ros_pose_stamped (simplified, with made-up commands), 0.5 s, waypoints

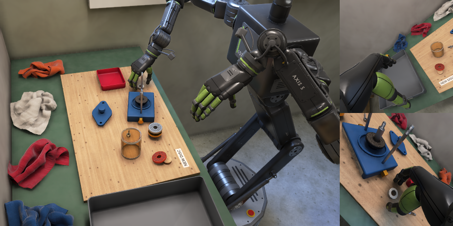R 432 -258 39, 2 1 -100, 95 31 2, 55, tips 15 12 125, 24 82 125, 6 82 125, -10 41 66, -22 39 59. L 401 302 372, 0 0 -100, -100 0 0, 96, tips 15 12 123, 21 -106 124, 4 -106 125, -13 -107 122, -28 -104 102. Base. Camera 778 849 926, -31 -67 -67, -94 34 9
right_pose: {position: {x: 0.4316, y: -0.2580, z: 0.0392}, orientation: {x: 0.586, y: 0.810, z: 0.010, w: 0.005}}
right_gripper: {position: 0.0553}
right_thumb: {thumb_x: 0.0151, thumb_y: 0.0120, thumb_z: 0.1246}
right_index: {index_x: 0.0238, index_y: 0.0823, index_z: 0.1252}
right_middle: {middle_x: 0.0061, middle_y: 0.0824, middle_z: 0.1253}
right_ring: {ring_x: -0.0097, ring_y: 0.0405, ring_z: 0.0656}
right_little: {little_x: -0.0219, little_y: 0.0392, little_z: 0.0587}
left_pose: {position: {x: 0.4007, y: 0.3021, z: 0.3717}, orientation: {x: 0.707, y: -0.707, z: -0.001, w: 0.000}}
left_gripper: {position: 0.0960}
left_thumb: {thumb_x: 0.0151, thumb_y: 0.0120, thumb_z: 0.1231}
left_index: {index_x: 0.0211, index_y: -0.1057, index_z: 0.1242}
left_middle: {middle_x: 0.0040, middle_y: -0.1062, middle_z: 0.1253}
left_ring: {ring_x: -0.0125, ring_y: -0.1069, ring_z: 0.1215}
left_little: {little_x: -0.0281, little_y: -0.1044, little_z: 0.1022}
base: {forward: 0.0000, left: 0.0000, turn_left: 0.000}

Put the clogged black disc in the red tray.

right_pose: {position: {x: 0.4428, y: -0.2233, z: 0.1962}, orientation: {x: 0.586, y: 0.810, z: 0.010, w: 0.005}}
right_gripper: {position: 0.0617}
right_thumb: {thumb_x: 0.0151, thumb_y: 0.0082, thumb_z: 0.1244}
right_index: {index_x: 0.0237, index_y: 0.0854, index_z: 0.1250}
right_middle: {middle_x: 0.0060, middle_y: 0.0855, middle_z: 0.1251}
right_ring: {ring_x: -0.0097, ring_y: 0.0402, ring_z: 0.0660}
right_little: {little_x: -0.0217, little_y: 0.0393, little_z: 0.0591}
left_pose: {position: {x: 0.4004, y: 0.3019, z: 0.3718}, orientation: {x: 0.707, y: -0.707, z: 0.000, w: 0.001}}
base: {forward: -0.0002, left: 0.0001, turn_left: 0.000}
